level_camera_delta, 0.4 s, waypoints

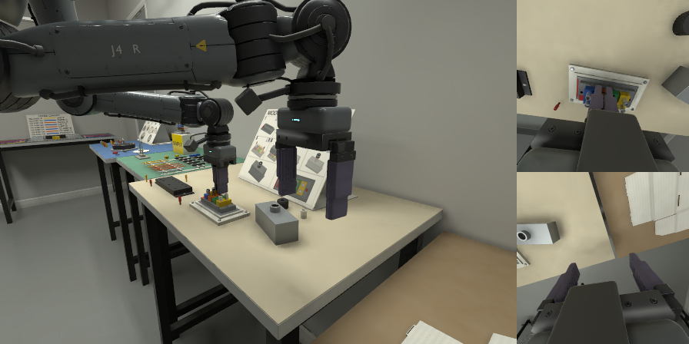R 69 126 346, 0 100 0, 50 0 -87, 94. L -109 222 688, 0 100 0, 62 0 -79, 6. Base. Camera 280, 0 25 97, 100 2 0

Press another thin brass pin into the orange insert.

R500500500 L500499500500500500515
